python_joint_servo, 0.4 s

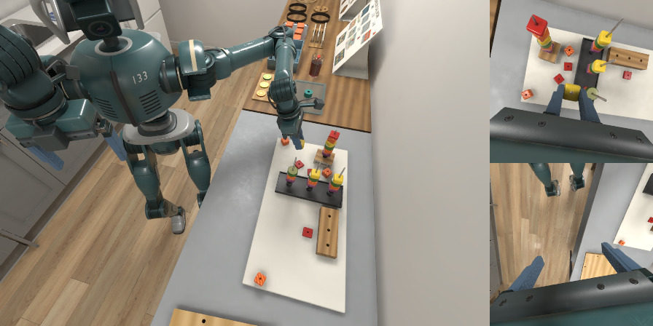R joints 139 8 -108 72 -41 98 -120, 416 -2 1292, 0 0 -100, 0 100 0, 110. L joints 88 115 -82 133 -107 90 80, 265 514 1051, 17 34 -92, 89 -46 0, 28. Torso joints 439. Base. Camera 742 250 1659, -57 9 -81, 18 98 -1
right.servo_j([2.433, 0.132, -1.885, 1.257, -0.715, 1.703, -2.099])
right.gripper.move(0.110)
left.servo_j([1.529, 1.999, -1.424, 2.318, -1.871, 1.577, 1.401])
left.gripper.move(0.028)
torso.move(0.439)
base.move(0.000, 0.000, 0.000)

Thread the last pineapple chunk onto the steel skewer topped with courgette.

right.servo_j([2.434, 0.132, -1.884, 1.257, -0.714, 1.704, -2.098])
left.servo_j([1.543, 1.753, -1.287, 2.281, -1.793, 1.783, 1.571])
left.gripper.move(0.024)
